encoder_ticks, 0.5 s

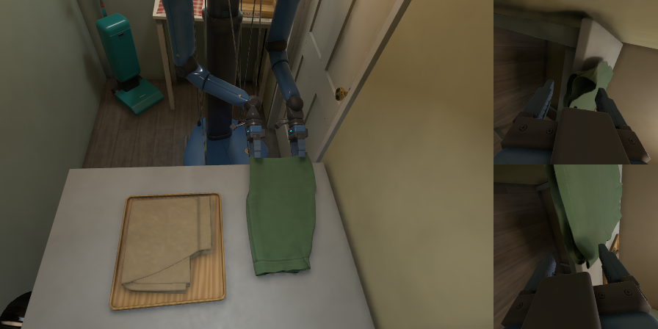R joints -49 -6 88 -60 -61 -8, 470 -28 10, 84 -19 -51, 49 -11 86, 79. L joints -5 -15 96 18 -23 70, 517 152 11, 84 -19 -51, 49 -11 86, 77. Torso joints 685. Base. Camera 1063 -387 937, -50 27 -82, 34 93 10
1495,1977,3051,1369,1350,1960,79,1993,1876,3144,2248,1789,2840,77,685,0,0,2048

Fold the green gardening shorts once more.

1522,1989,3038,1371,1375,1947,79,1989,1903,3119,2247,1791,2847,77,685,0,0,2048
